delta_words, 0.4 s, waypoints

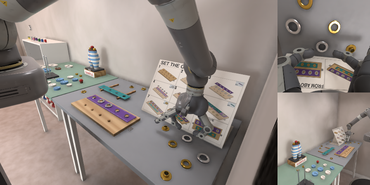R 203 393 487, -1 100 0, -79 -1 62, 47, tips 0 -37 158, 30 125 157, 0 34 160, -30 125 157. Camera 435, 1 41 91, 100 -1 0

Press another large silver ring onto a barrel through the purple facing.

R right 4 down 9 near 2 tipaway 0 open 1t500499500i500500500m500500500r500500500
